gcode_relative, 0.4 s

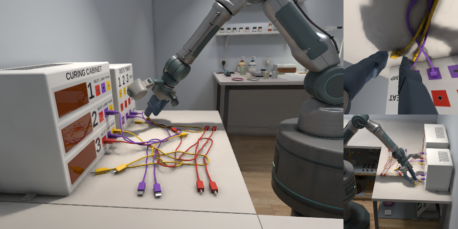R 683 152 42, 60 -3 -80, 26 95 17, 28. Base. Camera 164 904 314, 45 -84 -30, -88 -47 -3

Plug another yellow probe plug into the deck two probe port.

G91 G1 X1.5 Y-0.2 Z-2.1 A0.3 B0.4 C0.0 S31.0
